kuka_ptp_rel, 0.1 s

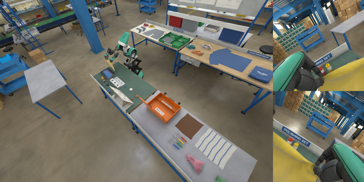R joints 65 36 -33 126 36 -92 50, 540 -101 271, 34 19 -92, 93 6 36, 0, tips 16 42 122, 16 57 124, 7 45 62, -10 43 56, -22 41 51. L joints 69 31 -32 122 36 -95 47, 548 87 299, 34 -20 -92, -93 7 -36, 0, tips 14 -35 124, 17 -49 124, 6 -45 62, -10 -43 56, -22 -42 51. Torso joints 198. Base. Camera 1314 1932 1656, -35 -52 -78, -74 67 -12

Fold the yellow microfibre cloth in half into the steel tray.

R: PTP_REL {A1 0.29, A2 -0.25, A3 -0.15, A4 -0.77, A5 -0.06, A6 0.31, A7 -0.31}
L: PTP_REL {A1 0.22, A2 -0.19, A3 -0.09, A4 -0.77, A5 -0.06, A6 0.37, A7 -0.33}
